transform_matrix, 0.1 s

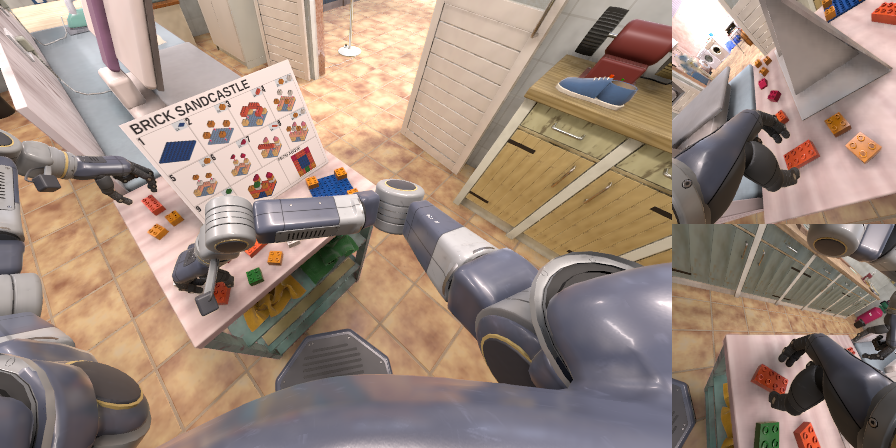R 298 226 902, -1 0 -100, 11 99 0, 48, tips 15 15 124, 24 78 125, 7 79 125, -10 41 66, -21 39 60. L 589 450 912, 0 0 -100, -65 76 0, 48, tips 15 -15 124, 24 -78 125, 6 -78 125, -10 -40 66, -21 -39 60. Base. Camera 102 -9 1389, 53 -9 -84, -17 -99 0
right matrix: -0.994 0.111 -0.006 0.298 0.111 0.994 -0.002 0.226 0.005 -0.003 -1.000 0.902; gripper: 0.048; thumb: 0.015 0.015 0.124; index: 0.024 0.078 0.125; middle: 0.007 0.079 0.125; ring: -0.010 0.041 0.066; little: -0.021 0.039 0.060
left matrix: -0.759 -0.651 -0.003 0.589 -0.651 0.759 0.002 0.450 0.001 0.003 -1.000 0.912; gripper: 0.048; thumb: 0.015 -0.015 0.124; index: 0.024 -0.078 0.125; middle: 0.006 -0.078 0.125; ring: -0.010 -0.040 0.066; little: -0.021 -0.039 0.060
base: 0.000 0.000 0.000

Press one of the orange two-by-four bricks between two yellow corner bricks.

right matrix: -0.993 0.119 -0.006 0.298 0.119 0.993 -0.003 0.225 0.005 -0.003 -1.000 0.881; gripper: 0.039; thumb: 0.015 0.020 0.124; index: 0.024 0.076 0.125; middle: 0.007 0.076 0.125; little: -0.021 0.039 0.059
left little: -0.022 -0.039 0.059
